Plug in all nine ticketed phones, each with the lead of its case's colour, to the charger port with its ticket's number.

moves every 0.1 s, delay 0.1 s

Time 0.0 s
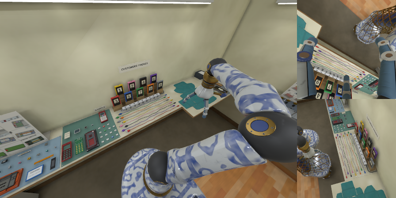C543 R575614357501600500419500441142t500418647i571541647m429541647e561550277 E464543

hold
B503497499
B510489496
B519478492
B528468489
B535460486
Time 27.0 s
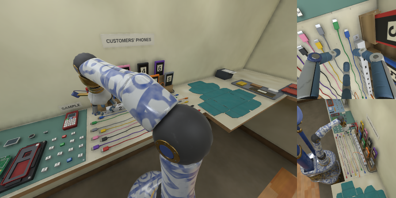C535 R440584348490596525540481589035t500474646i522513647m477513647e512537280 E474535

R461517486482513496500
R478514495487510497500
R492508499494505498500
hold
hold
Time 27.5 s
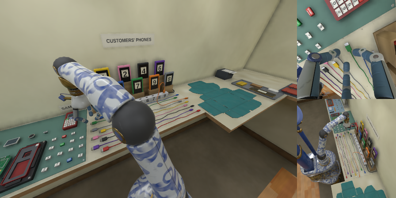C535 R426591342499600503556498583035t500474646i522513647m477513647e490544291 E474535

hold
R499513501500504501500
R497526500500507501500
R497525500
R499514499
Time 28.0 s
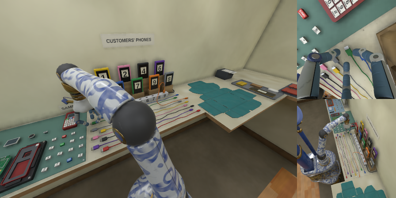C535 R425598342499600503560498580035t500474646i522513647m477513647e490544291 E474535

R501506499
R502502497
R502500495
R503499493
R503500492
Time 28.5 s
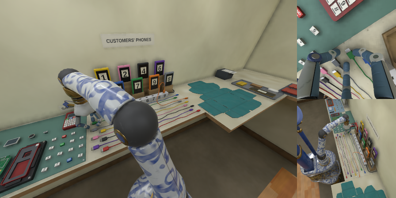C535 R426601341498600503561498580035t500474646i522513647m477513647e491543290 E474535

R504500492
R503500493
R503498494
R501493497
R501488500500502500500
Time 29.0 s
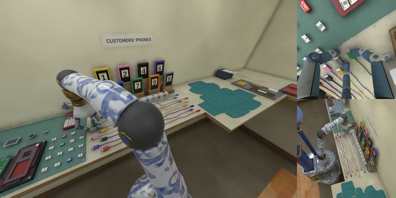C535 R428600337498600503560498580035t500474646i522513647m477513647e494542287 E474535

R502489505498511500500
R504492508497521501500
R504494511496526501500
R505494510496524501500
R503496507497516500500
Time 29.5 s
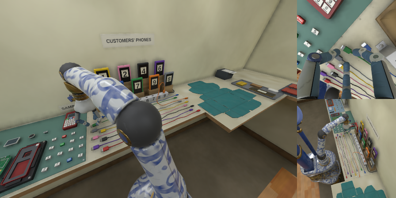C535 R429596340498600500581502559035t500474646i522513647m477513647e493542289 E474535

R502498502499506500500
hold
hold
hold
hold
R500509503501496500500
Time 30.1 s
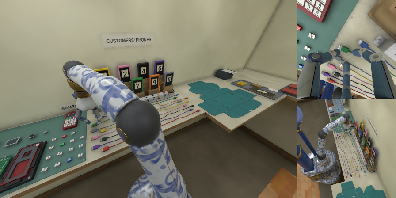C535 R430595341497600498586503551035t500474646i522513647m477513647e493543290 E474535

R499517505501492500500
R500517504
R500510501
R500504500
hold
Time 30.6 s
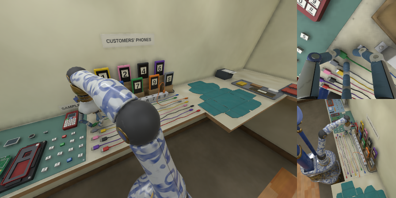C535 R429601343497600499582503557035t500474646i522513647m477513647e493543290 E474535

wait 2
Rt500500501
hold
Rt500499501i498499500m502499500
Ri496497500m505497500
Rt500499500i496497500
Rt500499500i495497500m505497500
Ri495498500m505497500
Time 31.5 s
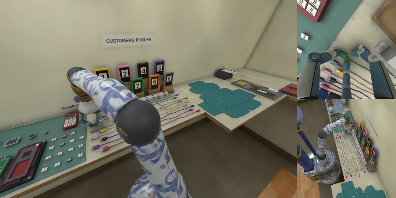C535 R429601343497600499582503557030t500475646i519510647m481511647e493543290 E474535

Ri495498500m505497500
Ri495498500m505497500
Ri495497500m505497500
Ri495497500m505497500
Ri495497500
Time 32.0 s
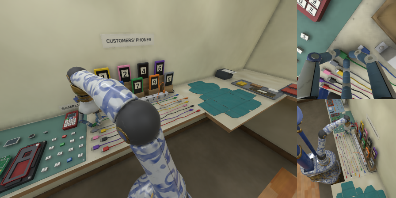C535 R429601343497600499582503557020t500474646i512507647m488507647e493543290 E474535

Ri495497500m501499499
Ri495497500
Rt500502500i496497498m506496497
R500502500t500505499i493495495m511494495
Rt500506498
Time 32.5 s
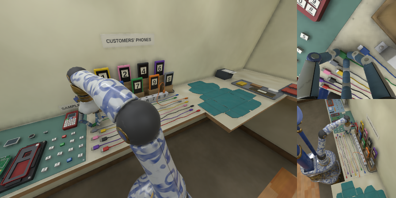C535 R429601343497600499582503557016t500474646i508505648m489506647e493543290 E474535

Ri492495495m510494495
R500502500t500506498i491495494m510494494
Rt500505499i490495494m511494494
R500501500i489494493m512493493
R500500500t500506498i488494492m513493492
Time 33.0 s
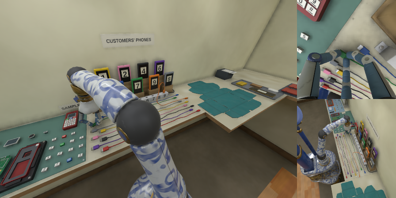C535 R429601343497600499582503557012t500477645i508503647m491505647e493543290 E474535

R500498500t500507498i486494492m514493492
R500495500t500509497i485493491m515492491
R500491500
R500488500t500511496i483493490m517492490
R500488500t500512495i482492489m518491489
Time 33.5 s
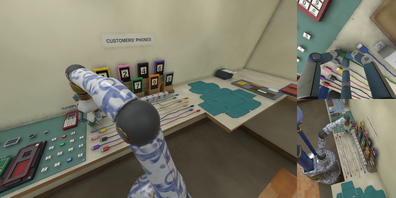C535 R430598343497600499582503557011t500477646i508502646m491503646e493543290 E474535

R500491500t500513494i481492488m519491488
Rt500514494i481491487m520490487
hold
hold
hold
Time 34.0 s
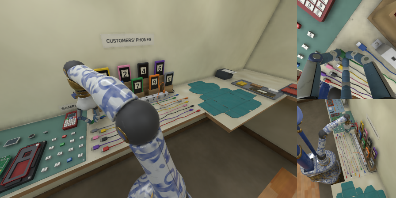C535 R430595343497600499582503557010t500477646i508501646m492503646e492543291 E474535

R510489501506499502500
R522478503512497505500
R534473508517490507500
R538477515520484506500
R542481521522481505500
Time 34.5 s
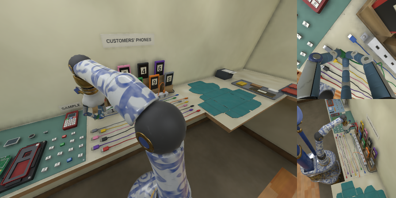C535 R439587346489598516576497565010t500477646i508501646m492503646e504539284 E474535

R543484524523481503500
R544488526523481501500
R545490527523481500500e547504478
R545491530524482498500e545507481
R544493530525483497500
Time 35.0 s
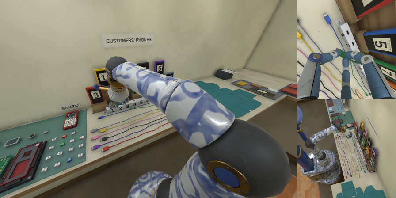C535 R462580360474584548551470581010t500477646i508501646m492503646e529538271 E474535

R544495531525484495500
R545497532525484494500
R543499533525485493500
R543500534526486491500
R543503535526488489500e530513501
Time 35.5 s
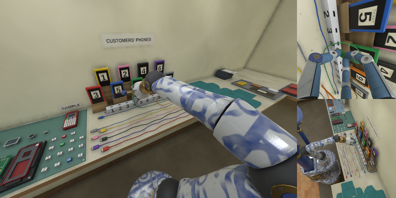C535 R484577377464560571523432569010t500477646i508501646m492503646e548543264 E474535

R542505535525488488500e531514508
R540509536522488485500e529514516
R537513535518489482500e526513522
R526517529512493485500e517509521
R514517519506496490500e506503516
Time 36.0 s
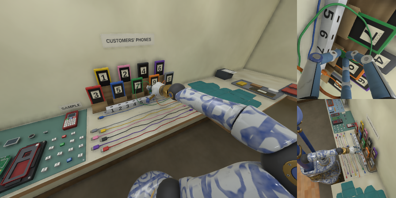C535 R504582395458541581489409540010t500477646i508501646m492502646e564551270 E474535

R505511510e499500508
R502503504501500498500e497498502
Re498498500
hold
hold
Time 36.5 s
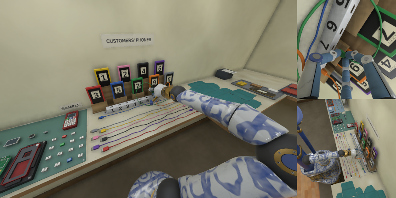C535 R506585399459540582482408536010t500477646i508501646m492502646e566552274 E474535

hold
hold
R501502499
R501505498500501500500
R501505499
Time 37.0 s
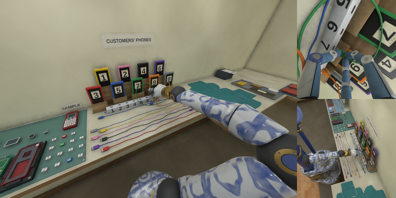C535 R506586398459540582482408536010t500477646i508501646m492502646e566552274 E474535

R500504500
R500504501
R499505500
R500506500
R500507500
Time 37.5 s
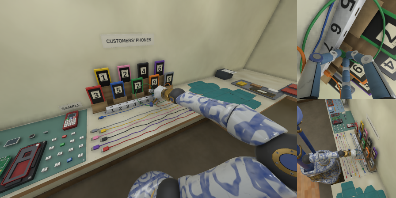C535 R506588398460540582482408536010t500477646i508502646m492503646e565551274 E474535

R500506501
R500505501
hold
hold
R501508501
R501511501498500499500
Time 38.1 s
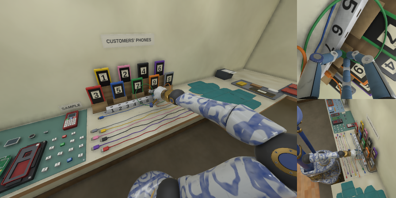C535 R506589398460540583482408535010t500479646i508504646m492505646e564550274 E474535

R500510501492500496500
R500508501485500493500
R500506501482500491500
R500504501481500491500i479486486m520485486
R499504502481500491500
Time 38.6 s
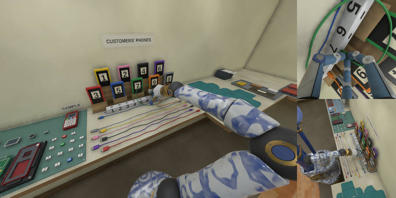C535 R507590398464557574475418551004t500490641i508506646m492506647e566551279 E474535

R499505501482500491500
R499506501488500494500
R499507500494500497500
hold
hold
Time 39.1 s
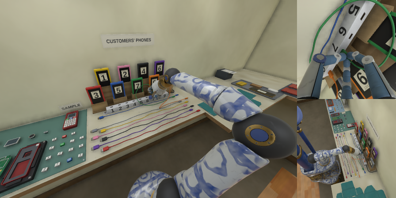C535 R507590398470573562468431565003t500491640i507505646m492505647e561550287 E474535

R500500501500500500500
hold
R500502500
Rm521491487
hold
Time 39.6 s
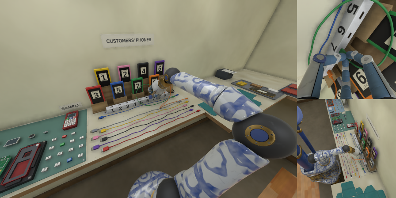C535 R507589399470572562468431565001t500491640i507502646m492502646e561550287 E474535

hold
hold
hold
Ri479491487
hold
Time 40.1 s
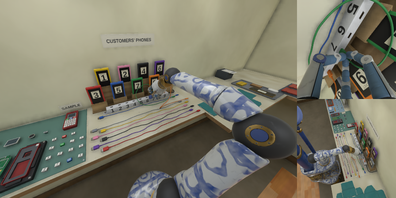C535 R507589399470572562468431565001t500490640i507502646m492502646e561550287 E474535

hold
Rt500501500m522490486
hold
hold
Rt500501500i479490486
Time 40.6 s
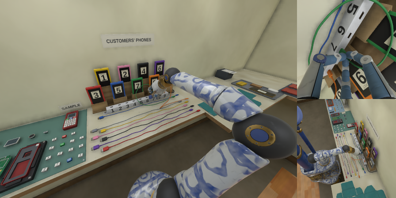C535 R507589399470572562468431565001t500491640i507501646m492502647e561550287 E474535

hold
Rm523490486
Rt500501500
Ri478490486
Rt500502500
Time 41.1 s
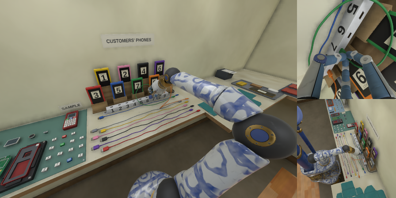C535 R507589399470572562468431565000t500491641i507501647m492502647e561550287 E474535

Rt500501500i479491486m522490486
R500502500t500496502i488496492m513496492
R500501500t500488504i504505498m497505498
Rt500484505i514511499m487511499
R500500499t500487504i515512500m485512500
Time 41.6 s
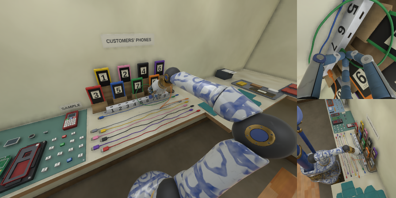C535 R507589398470573562468431565007t500485644i509503646m490503646e561550287 E474535

R500498498i514510501
R502496497i506504501m494504501
R503493495m499501500
R502489491499501501500
R494484484497506505500
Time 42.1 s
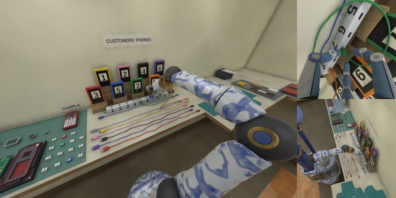C535 R507587397470573562468431565036t500475647i523513646m477513647e562550286 E474535

R482481476496510509500
R465484467494514512500
R451489462493515513500e476487477
R442494462492515512500e474488483
R440498463490515511500e471488490
